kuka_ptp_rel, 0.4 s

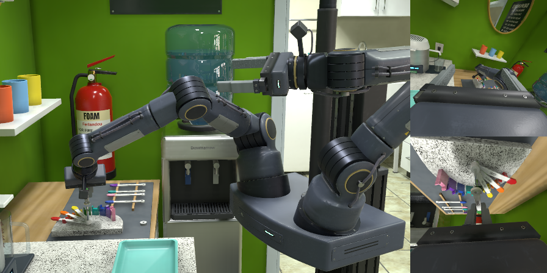R joints -31 74 -67 72 3 60 96, 560 -343 108, -13 -63 -77, 98 -20 0, 11. L joints -13 -31 -13 124 60 43 107, 356 161 500, 69 -72 -7, -67 -68 29, 110. Torso joints 501. Base. Camera 834 985 600, -44 -87 -24, -89 45 0

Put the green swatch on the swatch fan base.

R: PTP_REL {A1 0.10, A2 1.56, A3 -0.13, A4 -0.19, A5 -0.14, A6 -0.41, A7 1.03}
R: GRIP(0.0)
